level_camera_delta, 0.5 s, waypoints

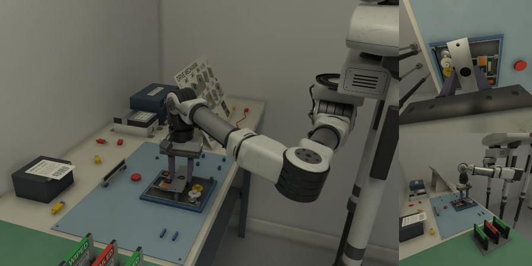R -40 522 839, -1 100 0, -98 -1 20, 39. Base. Camera 584, 1 42 91, 100 -3 0

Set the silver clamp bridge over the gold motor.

R508508512500512500494
